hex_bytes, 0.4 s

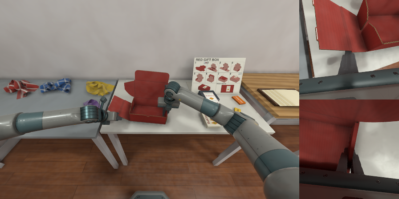R 110 617 496, -4 99 16, 100 4 -4, 9. L -200 602 448, 28 81 51, 96 -23 -17, 0. Base. Head 0 43. Camera 1435, 0 69 72, 100 0 0

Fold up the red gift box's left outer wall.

7FC8048037F6804800FF681C8337FD8257E57F0FFF800800800800800
